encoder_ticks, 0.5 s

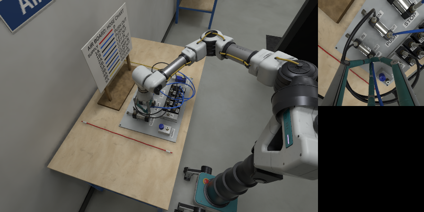R joints 74 42 -88 103 76 -84 -130, 575 -179 957, 0 0 -100, -98 -18 0, 2, tips 0 -5 199, 8 0 199, -7 6 201. Torso joints 491. Base. Camera 330 331 1841, 18 -53 -83, -95 -31 -1
2886,2529,1046,3216,2911,1097,574,2,0,-5,199,8,0,199,-7,6,201,491,0,0,2048

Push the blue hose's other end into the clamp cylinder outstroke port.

2879,2525,1043,3200,2907,1106,564,0,0,1,197,-3,-2,196,3,-2,196,491,0,0,2048
